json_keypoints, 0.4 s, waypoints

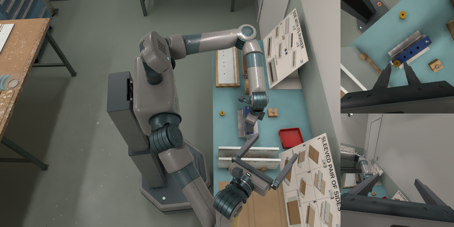R 446 -365 1417, 73 67 -12, 68 -71 18, 128. L 500 -47 958, 0 0 -100, 59 81 0, 44. Base. Camera 172 -716 2300, -6 52 -85, 99 -8 -12
{"right": {"points": [357.5, -445.0, 1430.7, 395.4, -311.9, 1403.6, 495.8, -417.5, 1429.7]}, "left": {"points": [500.3, -47.7, 1078.1, 519.1, -21.5, 958.1, 481.0, -73.3, 958.0]}, "base": [0.0, 0.0, 0.000]}

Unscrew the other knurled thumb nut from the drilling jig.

{"right": {"points": [357.8, -445.6, 1430.4, 395.7, -312.6, 1403.3, 496.1, -418.1, 1429.4]}, "left": {"points": [499.0, -49.7, 1062.2, 529.1, -38.2, 942.2, 468.6, -60.3, 942.2]}, "base": [0.1, 0.0, 0.000]}
